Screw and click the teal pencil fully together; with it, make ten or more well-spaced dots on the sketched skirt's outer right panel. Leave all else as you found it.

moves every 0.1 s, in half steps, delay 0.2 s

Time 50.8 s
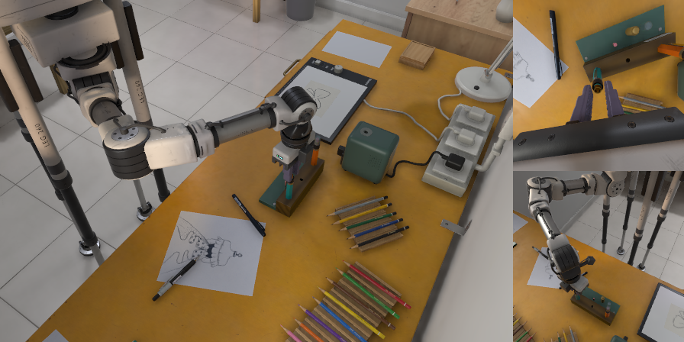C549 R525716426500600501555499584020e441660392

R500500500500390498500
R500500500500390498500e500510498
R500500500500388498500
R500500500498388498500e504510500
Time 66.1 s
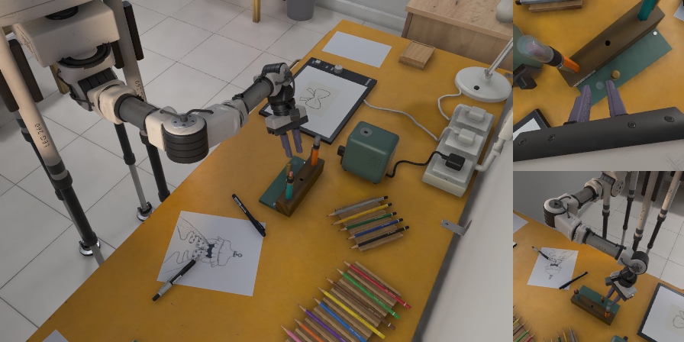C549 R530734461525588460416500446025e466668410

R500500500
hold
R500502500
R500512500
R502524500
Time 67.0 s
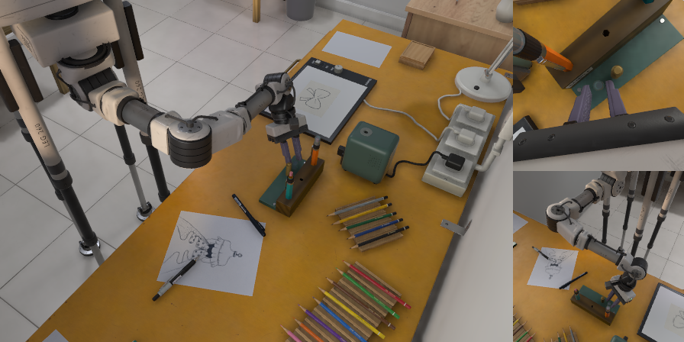C549 R531742461524588460414500448025e467672411

R500506500
hold
hold
R500500500500500500481
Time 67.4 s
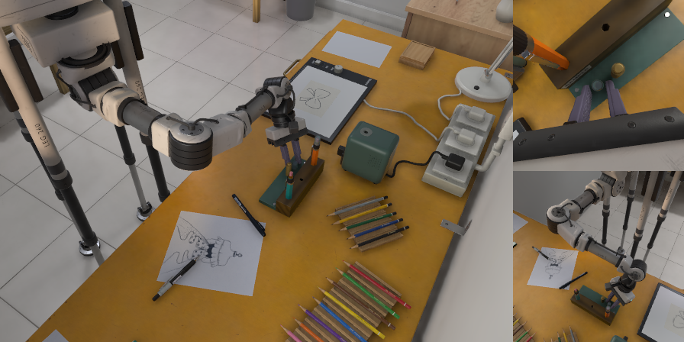C549 R531744461524588460414500448025e467674411

hold
hold
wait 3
R500496500
R500482500500496500500
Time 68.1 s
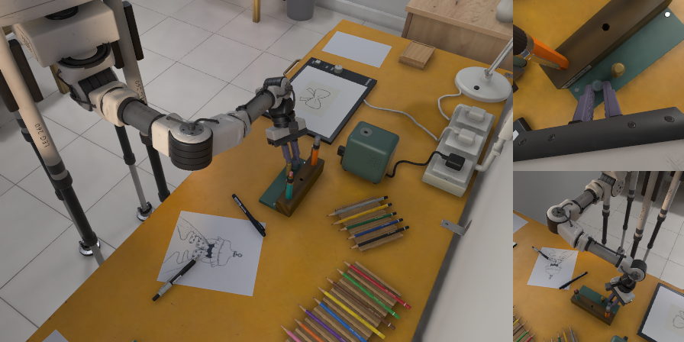C549 R531744461524588460414500448016e467674411

R498464500500492500500e490472490
R498438498500482500500e482458484
R498418496500474500500e473452479
R496406488500470500500e461446471
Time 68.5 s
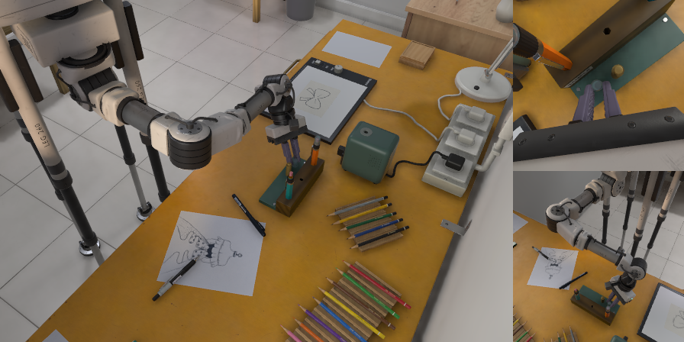C549 R531741461525588460416500446015e466672411

R495402476500468500500e451444465
R493410460500468500500
R489422446500468500500
R486440428500468500500
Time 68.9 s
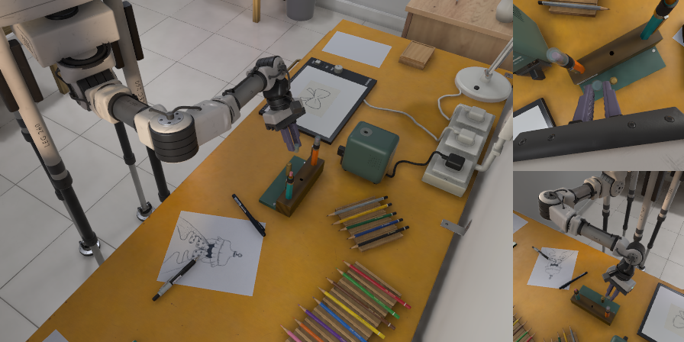C549 R530722458533588466429500430015e459661405

R484456416500468500500
R484474408500470500500
R484488410500470498500e407512452
R486496422498474498500
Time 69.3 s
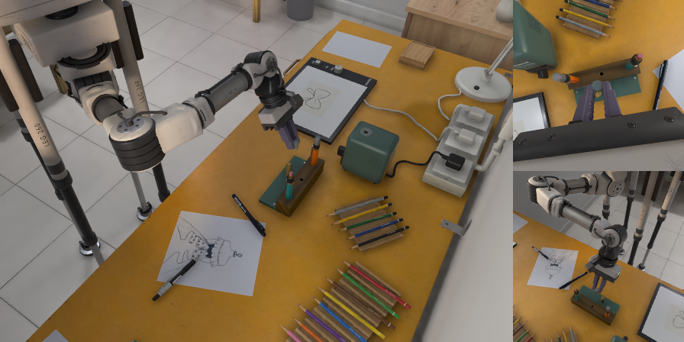C549 R527709444540588475447500415015e442657393

R490502438498480500500
R495510462500488500500
R498516482500492500500
R498514496
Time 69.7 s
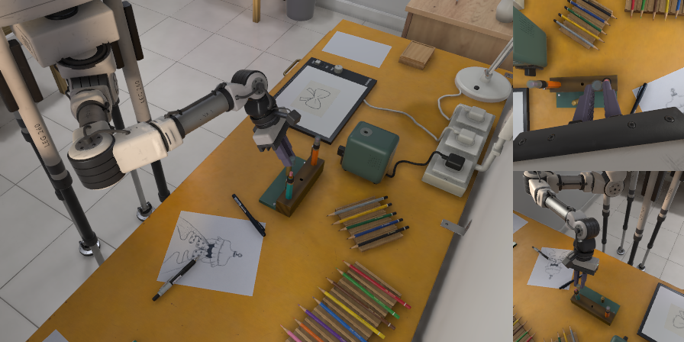C549 R524707428544588482464500407015e425660385

R500506500
hold
hold
hold
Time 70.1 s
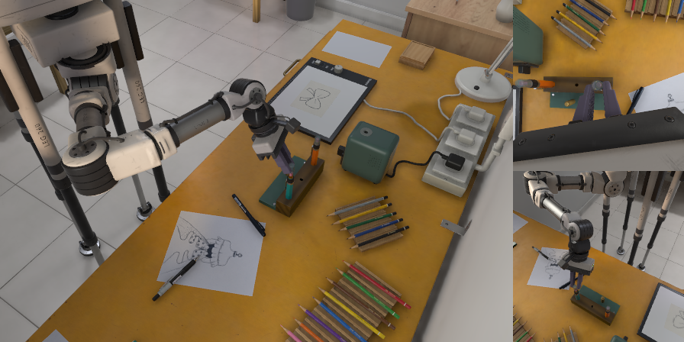C549 R523710426545588484467500406015e423662384

R502502500
R502506500
R502510500
R500510502
R500512502
R500512500
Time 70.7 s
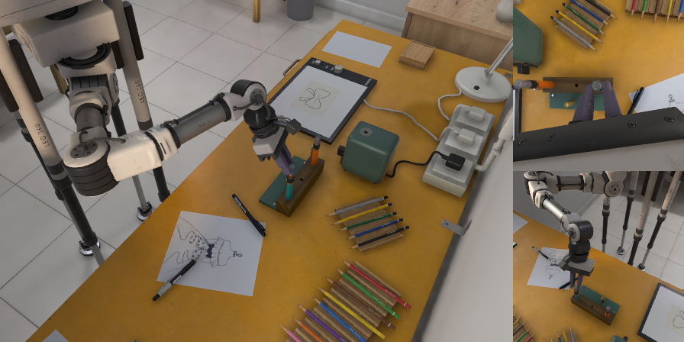C549 R524711426545588484467500406015e423663384

R500512498
R500512500
R500512500
R500512500
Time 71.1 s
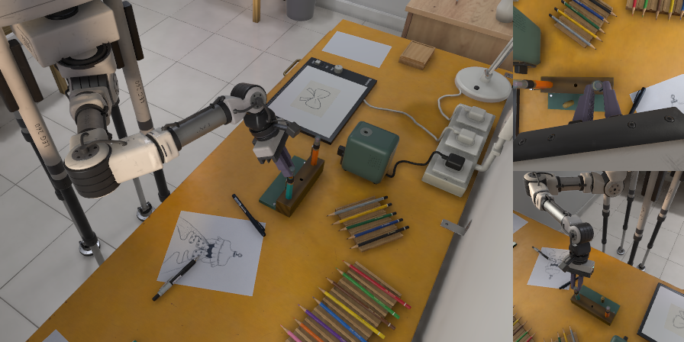C549 R524713426545588484467500406015e424664384

R500512500
R500512500
R498514500
R500518500
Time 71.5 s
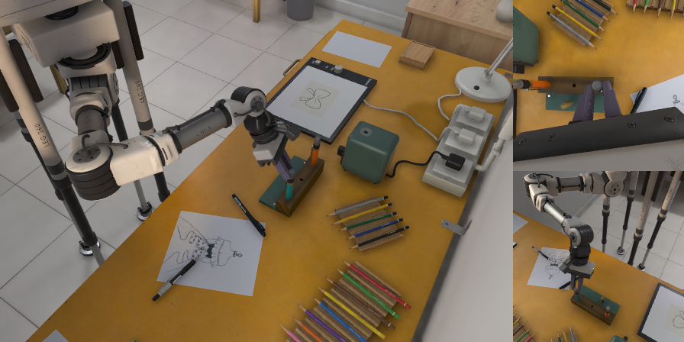C549 R524715426545588484467500406015e424665384

R500524500
R500526500
R502502500500500500500
R502502498502500504500
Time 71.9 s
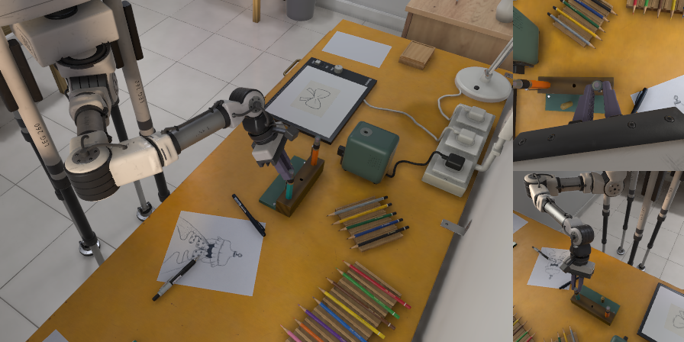C549 R524716426546587483467500406015e423666384

hold
hold
hold
hold
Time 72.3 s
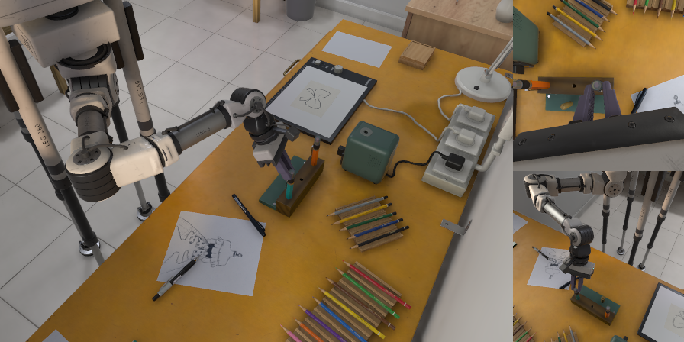C549 R524716426545588484467500406015e423666384

R500498500500500502500
R500492500
hold
hold
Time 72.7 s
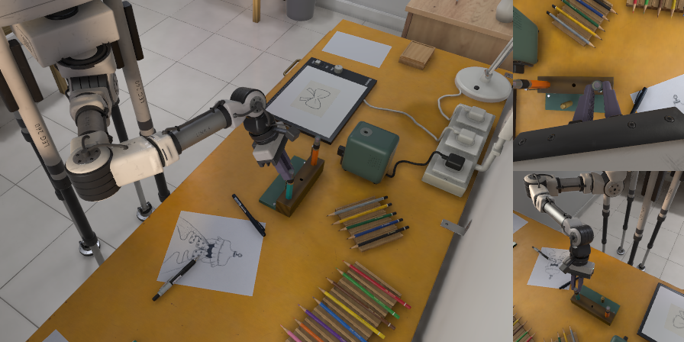C549 R524715426545588484467500406015e424666384

R500498500
hold
R500498500
R500490500
R500478500
R500462502
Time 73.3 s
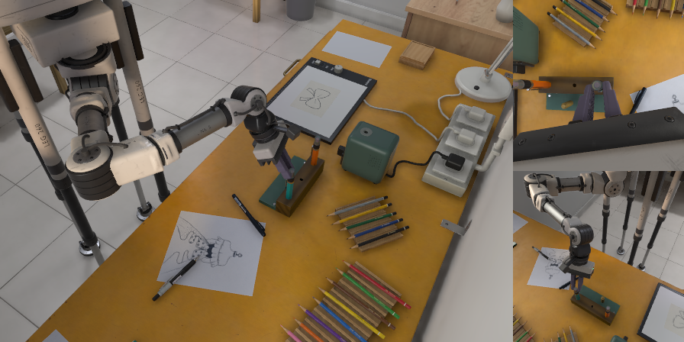C549 R524715426545588484467500406015e424665384

R498450500
R494448496500502500500
R486456490500506500500
R465470477500510500500e464478495
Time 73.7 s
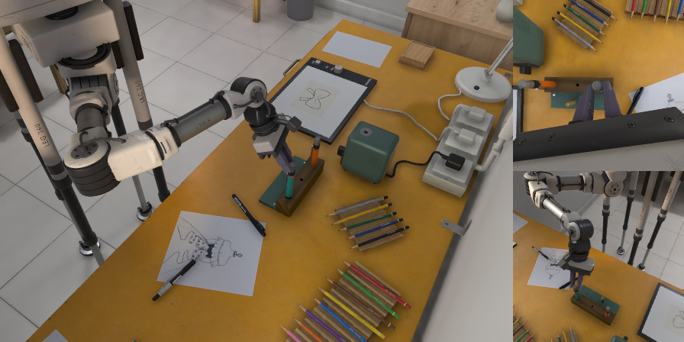C549 R524707426545588484467500406015e424662384

R443482461500516500500e442484489
R425492446500520500500e420492486
R415498440500522500500e408500486
R410500438500524500500e404502490
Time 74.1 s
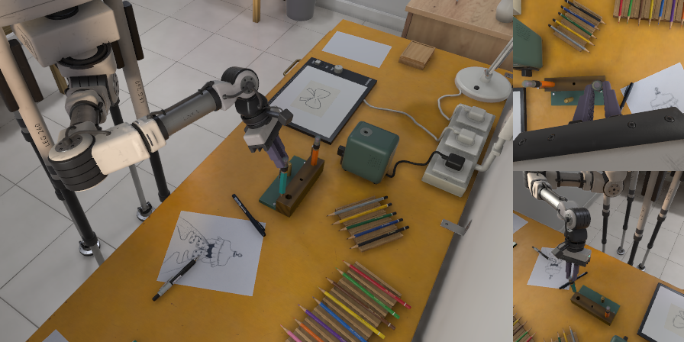C549 R517700421543588481460500408015e416658383

R408502438500524502500e402504494
R408502438500524502500e402506500
R408502438500524502500e400508506
R410500438500524500500e400510512
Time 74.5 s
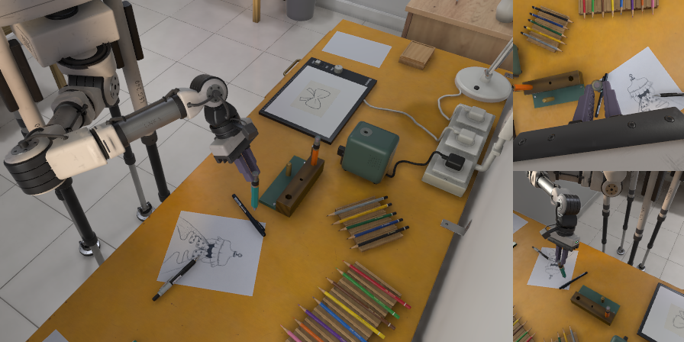C549 R498700409540588474446500416015e396659381

R410500438500524500500e402510518
R410504438500524502500e407512522
R412510438500524502500e409516526
R417520440500522500500e413524530
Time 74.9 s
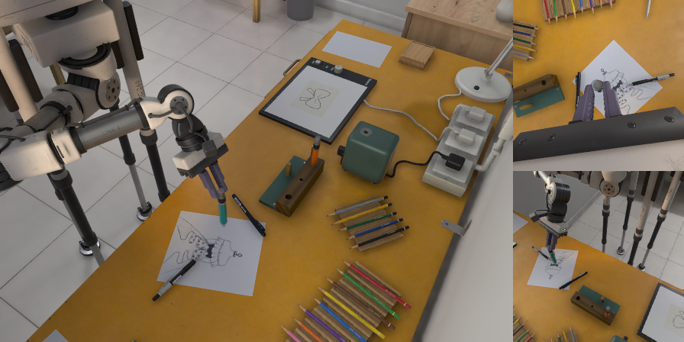C549 R482700398536588468434500425015e375661384

R423528446500522500500e423528530
R441538461500518500500e447522525
R463544475500514502500e468524513
R484542488500508502500e486518504
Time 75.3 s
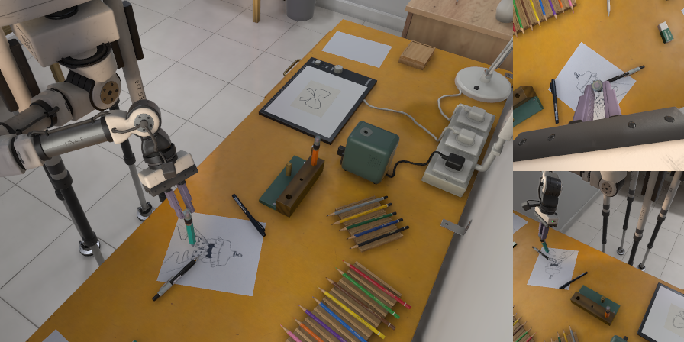C549 R462704384529588463421500439015e357666390

R494536496500504500500
R500520500
hold
hold
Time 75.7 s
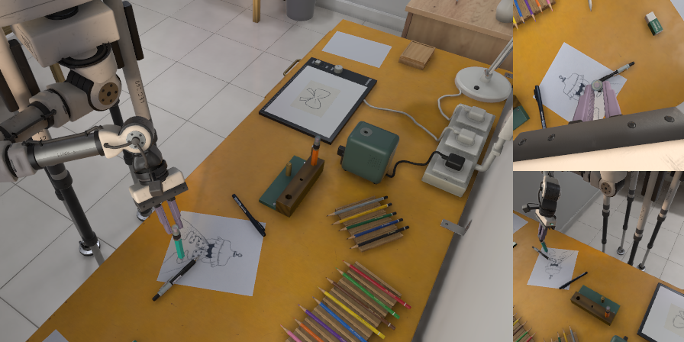C549 R456712381526588461417500444015e352670391

R500500500
R500502500
R498510500
R496518500
R496518498
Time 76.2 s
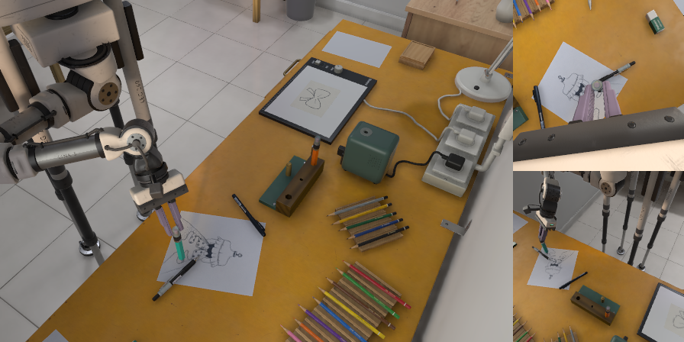C549 R457714381526588461417500444015e352670391

R498512498
R500508500
R500508502
hold
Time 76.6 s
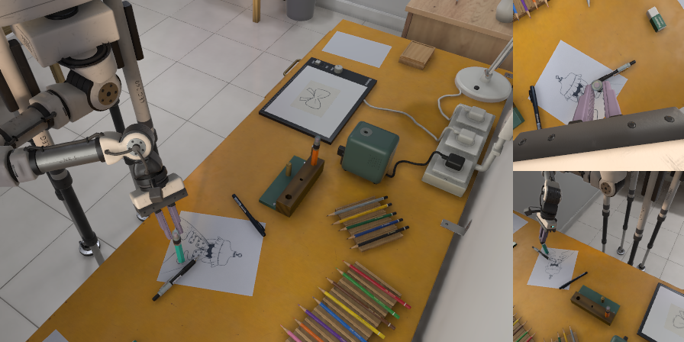C549 R456716380526588461417500444015e352672392

R500510500
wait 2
R500500500
R498494498
R492494494
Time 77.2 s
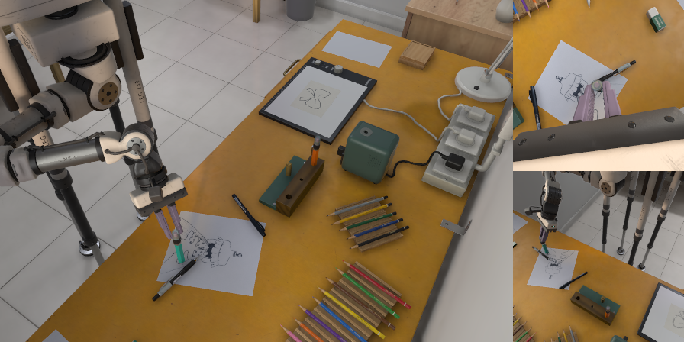C549 R456716381527588460417500444015e352673392

R484496492
R486504494
R494508498
R500502500
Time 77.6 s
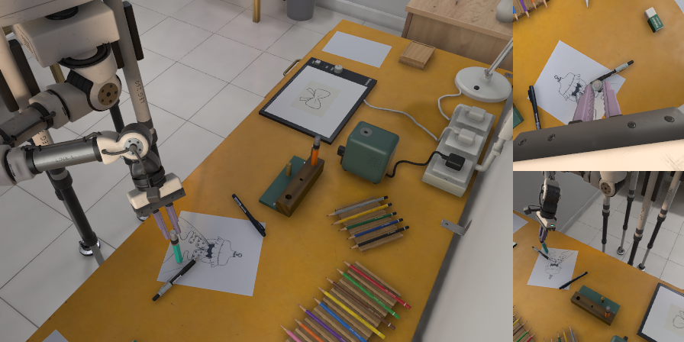C549 R454716380526588461417500445015e350672393

R498494500
R492494496
R484496494
R486504496
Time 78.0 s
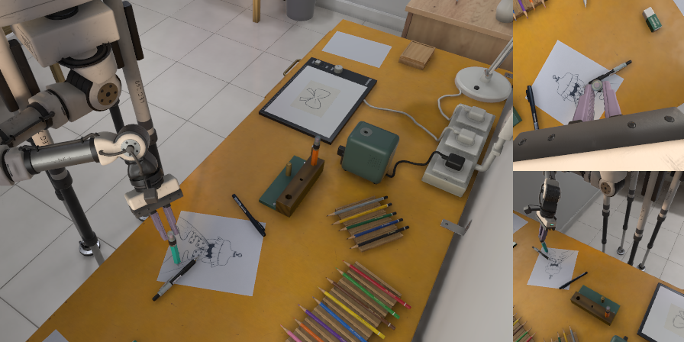C549 R454716379526588461417500444015e349673393

R494508498
R500504498
R500494498
R492492496
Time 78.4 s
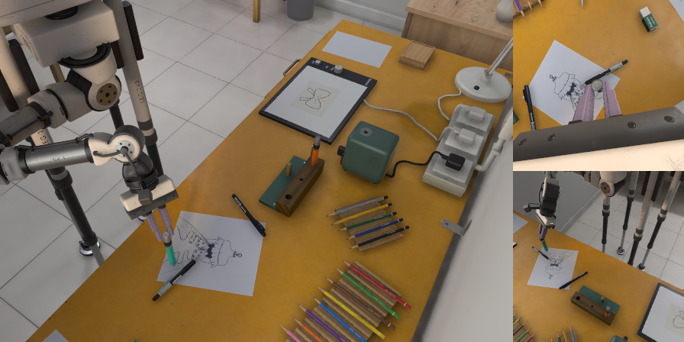C549 R451716379526588461417500444015e346674395

R484496494
R486504494
R494510498
R500504500
